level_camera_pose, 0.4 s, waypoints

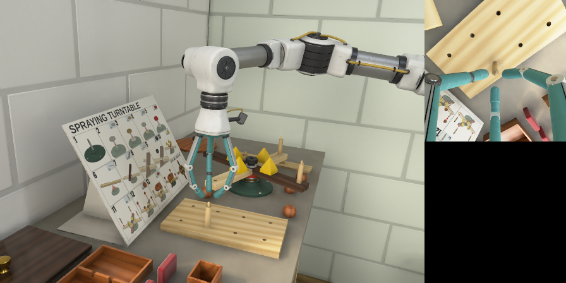R 11 359 738, 0 100 0, 5 0 -100, 24, tips 0 -19 200, 16 10 199, -16 9 199. Base. Camera 1270, 2 30 95, 100 -5 0
R503590434500600500505500400024t500500500i500500500m500500500 B500500500

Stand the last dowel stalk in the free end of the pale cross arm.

R503597434500600500505500400024m500499500
